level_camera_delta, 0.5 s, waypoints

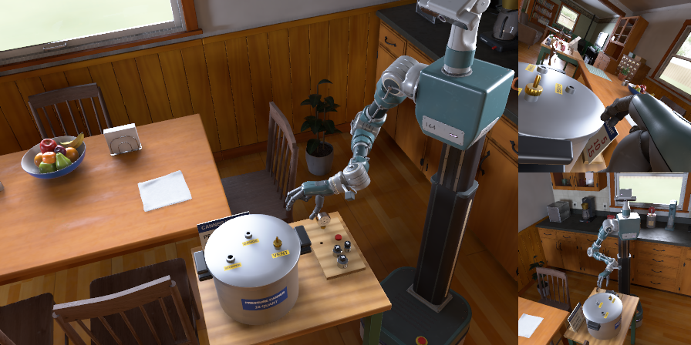R 42 1125 1151, -49 86 -15, -87 -47 17, 71, tips 15 4 124, 24 90 126, 6 90 125, -10 40 65, -22 39 58. Base. Camera 2089, -6 63 77, 100 9 0

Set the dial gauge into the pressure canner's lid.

R600618638531468489501t500500500i500500500m500500500r500500500l500500502 B500500500
